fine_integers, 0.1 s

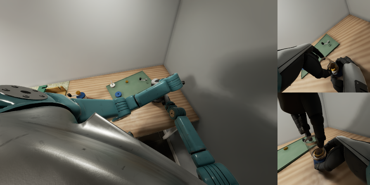R 491 127 24, 0 82 -58, 100 0 0, 49, tips 15 13 125, 21 74 126, 4 78 125. L 488 133 96, -1 1 -100, -47 -88 0, 26, tips 15 -18 124, 16 -74 125, 6 -44 63. Base. Head 30 54. Camera 99 37 606, 51 30 -81, 51 -86 0
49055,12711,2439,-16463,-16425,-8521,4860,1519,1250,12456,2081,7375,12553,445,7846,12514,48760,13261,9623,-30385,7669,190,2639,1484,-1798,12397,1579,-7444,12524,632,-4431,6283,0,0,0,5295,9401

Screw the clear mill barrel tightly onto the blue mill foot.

49031,12721,2407,-16457,-16444,-8540,3367,1639,4336,11765,1996,5164,11955,428,6910,12288,48764,13258,9115,-30395,7679,188,1114,1615,-3446,12099,1726,-5859,12217,633,-4387,6307,-4,1,-1,5285,9401
